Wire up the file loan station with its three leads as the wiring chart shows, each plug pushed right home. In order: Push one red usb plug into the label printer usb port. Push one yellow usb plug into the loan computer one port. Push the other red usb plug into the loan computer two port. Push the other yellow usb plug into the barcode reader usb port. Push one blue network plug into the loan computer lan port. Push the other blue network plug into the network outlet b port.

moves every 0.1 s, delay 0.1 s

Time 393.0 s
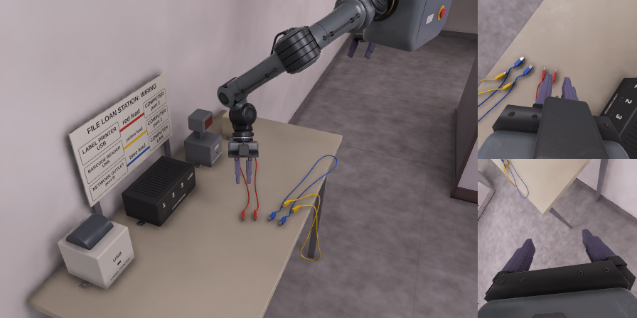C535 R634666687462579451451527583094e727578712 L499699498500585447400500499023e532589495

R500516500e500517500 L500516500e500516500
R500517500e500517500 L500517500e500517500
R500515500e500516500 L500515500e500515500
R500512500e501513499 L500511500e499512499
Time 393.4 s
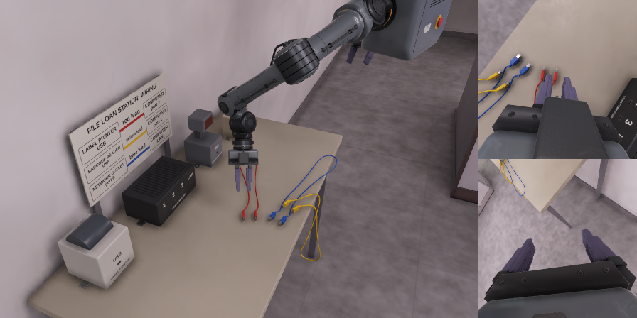C535 R634674687462579451451527583094e727585712 L499706498500585447400500499023e532596495

R500507500e501509499 L500506500e499507499
L500503500
hold
hold
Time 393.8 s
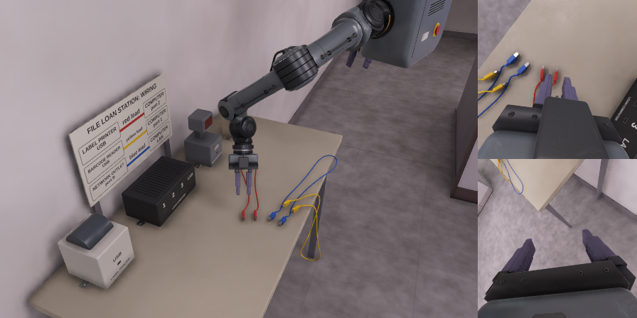C535 R634677687462578451450527582094e727589712 L499710498500585447400500499023e532600495

hold
hold
L500508496e498502503
L500515493e501511502
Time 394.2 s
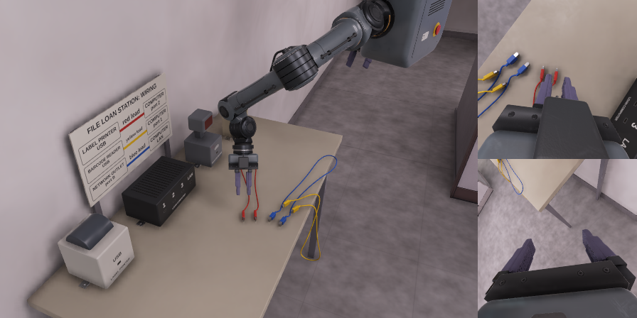C535 R634677687462579451451527583094e727589712 L499710498500585447400500499023e532600495

R500500500 L499518494500499500500
L500521495
L501522496
L500521497
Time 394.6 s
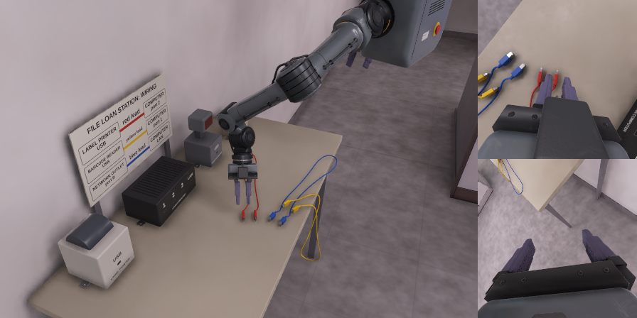C535 R634677687462579451451527583094e727589712 L499719495501585447400500498023e534608494

L500521499
L500521500
L500516500
L500509500
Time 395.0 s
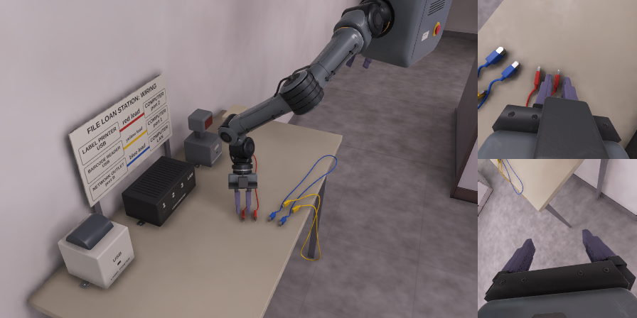C535 R634677687462579451451527583094e727589712 L499728494501585447400500498023e538618495

L499504499
hold
hold
L501500501500500500477
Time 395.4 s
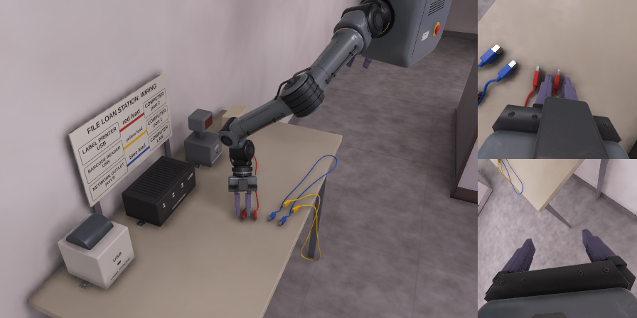C535 R634677687462579451451527583094e727589712 L498729494501585447400500498023e538620496

hold
L500500500
hold
hold
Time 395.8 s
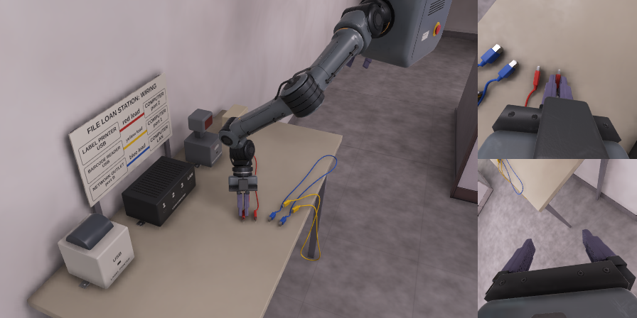C535 R634677687462579451451527583094e727589712 L499729494501585447400500498008e538620496

hold
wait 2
L496488495
L492475488500499501500
L488469482499497505500
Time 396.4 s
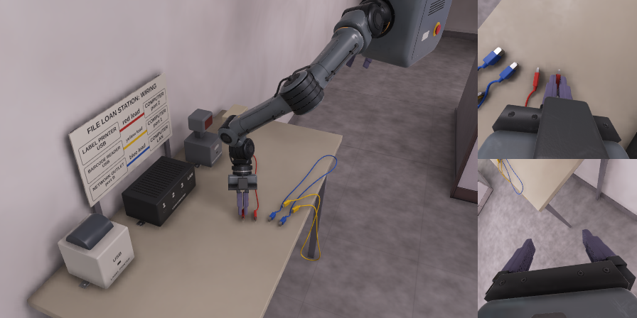C535 R634677688462579451451527583094e727589712 L498726493501585447400500498008e538618495

L486469481498495509500
L487474484499494513500e467436519
L488479488499493515500e463438532
L488480487500492516500e475453529
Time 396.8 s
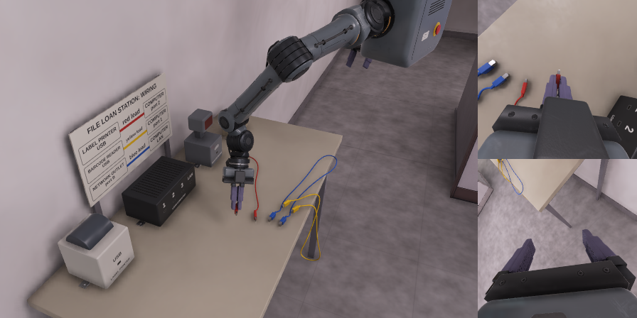C535 R634677687462578451451527583094e727589712 L492713485491583445402483490008e528595497

L490481485500491516500e486468520
L489481484501491516500e493474513
L488482484502492516500
L488483485503492517500
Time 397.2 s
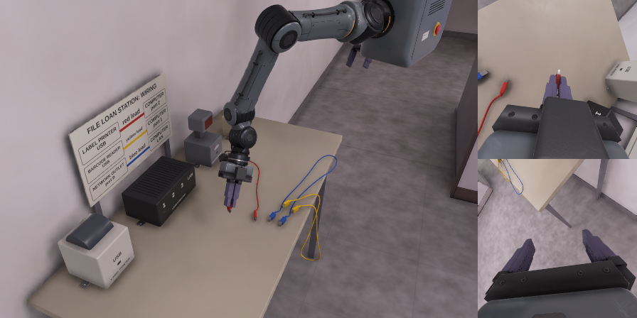C535 R634677687462579451451527583094e727589712 L486705479479580444411460477008e520578507

L489484485503491517500
L489484485503491516500
L488485485504492516500
L489486485505492516500
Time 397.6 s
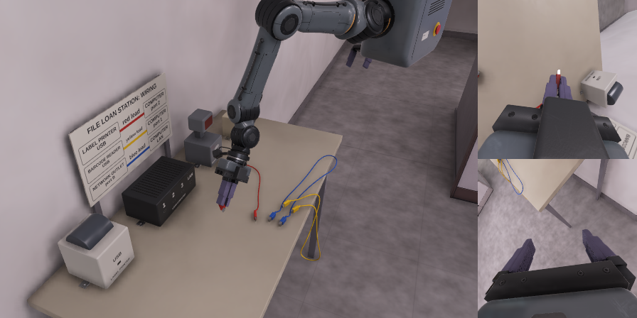C535 R634677687462579451451527583094e727589712 L481698472466576444428441463008e521571509

L489486486505492516500
L490486486506492516500
L490487486506492515500
L490488486507492515500
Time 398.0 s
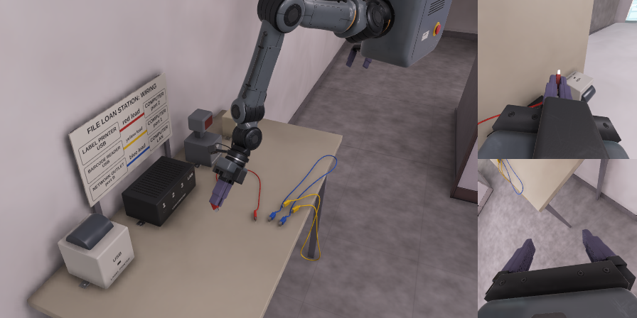C535 R634677687462579451451527583094e727589712 L476691466455571446449430450008e522566509

L489488486507493515500
L490487487508493515500
L490488487508492515500
L490489487508492515500
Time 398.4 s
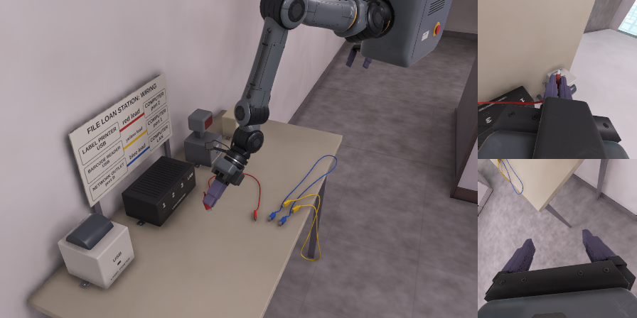C535 R634677687462579451451527583094e727589712 L472686460446566448473428436008e523564508

L491489488509493514500
L491489488510493514500
L491489488510493514500
L492490489510493514500
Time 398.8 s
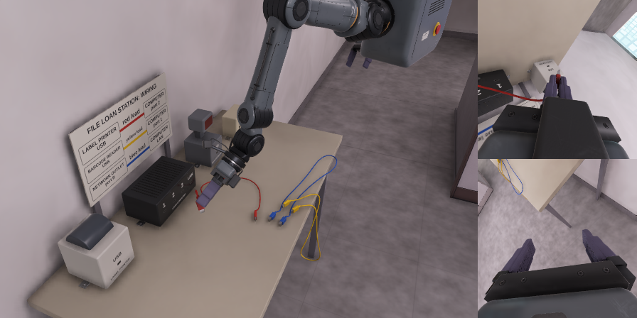C535 R634677687462579451451527583094e727589712 L467681454438561451496435424008e525564506

L492490489510492514500
L492490489510492513500
L492490489510493513500
L492490490511494514500
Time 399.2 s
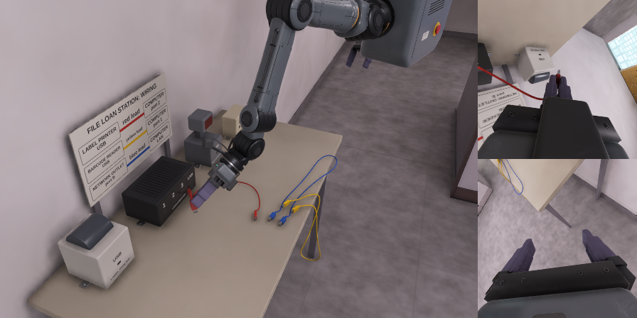C535 R634677687462579451451527583094e727589712 L464676449431555452518450416008e527564504

L493490490511493513500e501503498
L493490490511493513500e500503499
L493491491511494513500
L493491491512494513500
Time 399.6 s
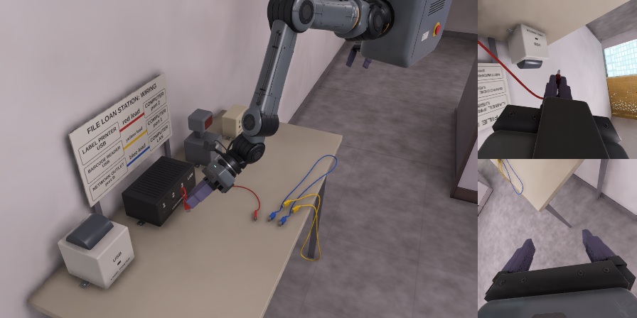C535 R634677687462579451451527583094e727589712 L460672445426549454535470411008e528565503

L493491491512493513500
L493491491512493513500
L494491492512494512500
L494491492512494512500
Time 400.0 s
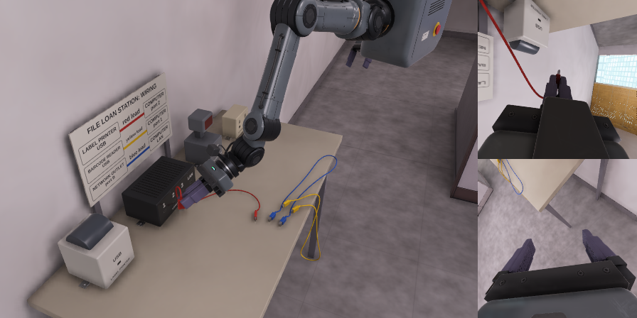C535 R634677687462579451451527583094e727589712 L457668441421542455548496412008e529567500

L494491492512494512500
L494491492513494513500
L494492493513494513500
L494492493512495512500
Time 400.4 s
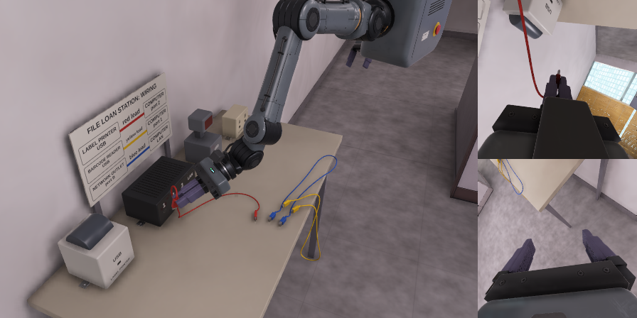C535 R634677687462579451451527583094e727589712 L455664438418536455554523419008e531569498

L494491493512495512500
L494491493513494512500
L494492493513494512500
L494492493512495512500
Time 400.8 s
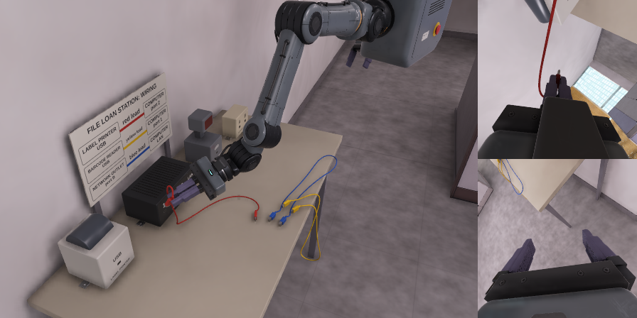C535 R634677687462579451451527583094e727589712 L452660435416530455554548431008e532570496

L494491493513495512500
L494491493513495513500
L494492493513495513500
L494492493513495512500
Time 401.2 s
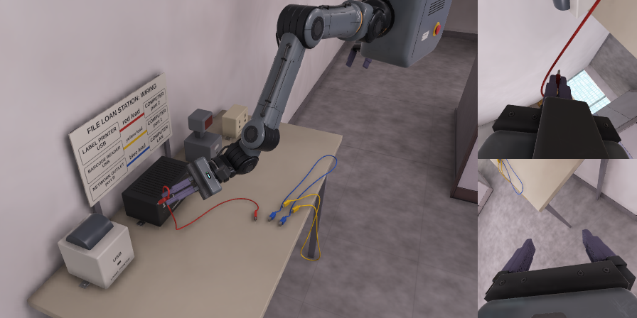C535 R634677687462579451451527583094e727589712 L449657432414522453547570447008e533572494

L494492494512495512500
L495493495509496510500
L497496496507498507500
L499498498504499504500
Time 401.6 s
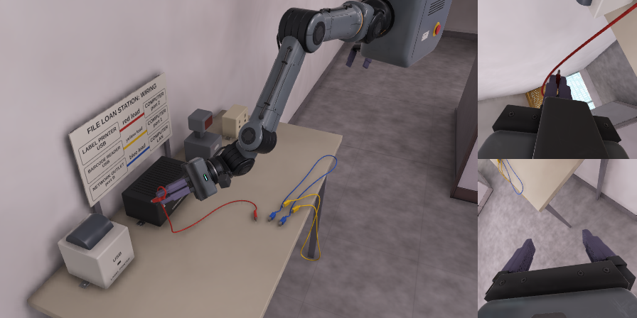C535 R634677687462579451451527583094e727589712 L447654429414517451538585463008e534574493

hold
L500500500
hold
hold
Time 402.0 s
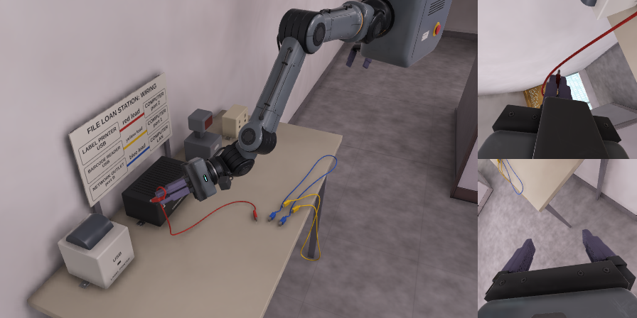C535 R634677687462579451451527583094e727589712 L446653429414516451536587465008e534575493

hold
hold
L501500500
hold
hold
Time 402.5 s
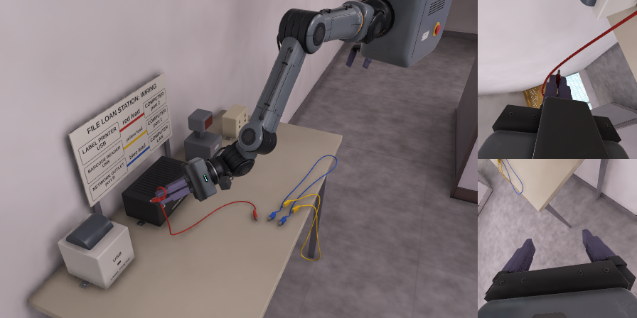C535 R634677687462579451451527583094e727589712 L447653429414516451536587465008e534575493

hold
B504501500
B515505500
B530510500
B541514500
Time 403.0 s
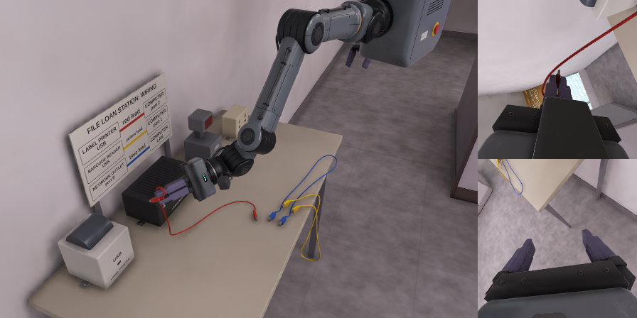C535 R632677688462579451451527583094e725589713 L445654429414516451536586465008e531575494

B542514500
B535512500
B520507500
hold
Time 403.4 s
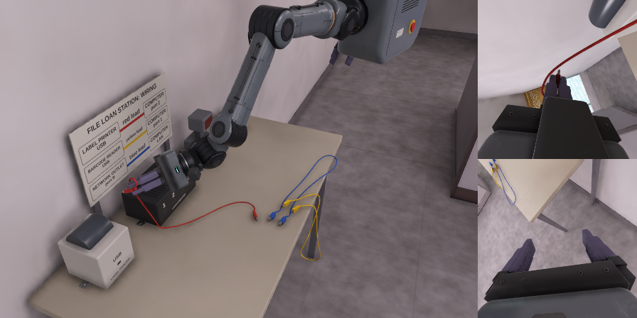C535 R614677696462579451450527583094e708589721 L427653438414516451536587465008e515575502

hold
hold
hold
hold
